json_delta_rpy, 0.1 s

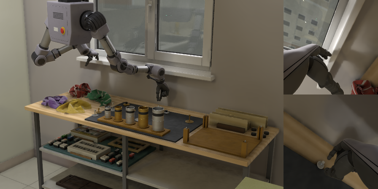R 566 -238 78, -26 -7 -96, 93 25 -27, 13, tips 15 27 124, 22 66 125, 5 44 74, -11 40 66, -27 38 60. L 380 338 286, 21 56 -80, -94 -10 -31, 96, tips 15 12 123, 26 -105 124, 5 -106 125, -16 -106 122, -40 -102 103. Base. Camera -1422 -2331 970, 63 72 -28, 76 -65 1

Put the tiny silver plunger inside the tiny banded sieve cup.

{"right": {"position": {"x": 2.1, "y": 2.2, "z": -3.2}, "rotation": {"roll": -0.1, "pitch": 0.3, "yaw": 1.4}}}
